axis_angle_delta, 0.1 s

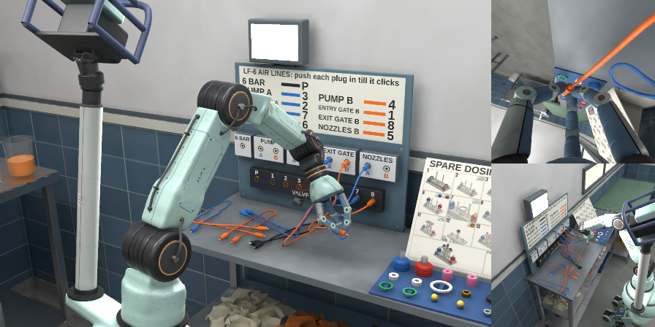R 482 -139 985, -6 -58 -82, 99 -13 2, 5, tips 0 -21 145, 3 3 146, -6 1 147. Base. Camera -728 -995 1677, 67 67 -32, 70 -71 -3

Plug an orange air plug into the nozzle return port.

position: 0.3 -0.8 3.4; rotation: 0.00 0.04 1.00 19.0; gripper: 2.5; thumb: 0.0 2.1 -1.1; index: -2.8 -1.7 -2.6; middle: 3.3 -1.7 -2.9
base: 0.0 0.0 0.0
